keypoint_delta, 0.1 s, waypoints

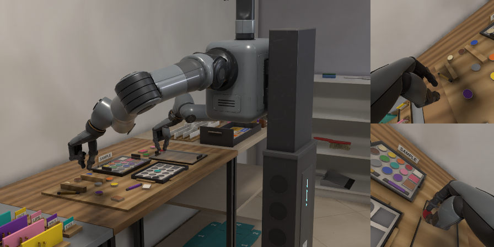R -105 539 2022, 0 100 1, -84 -1 54, 0, tips 15 35 124, 24 57 125, 6 45 63, -14 43 56. L -338 481 1582, -1 100 0, 91 1 -42, 3, tips 17 -32 124, 25 -60 125, 6 -44 75, -13 -40 67. Base. Camera 611, 0 21 98, 100 1 0

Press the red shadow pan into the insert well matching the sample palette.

R489500450499499500499499500t502511497i499488495m500500500r500500500 L500500500496500502505500498t500500500i500501500m500500500r500500500 B500500500
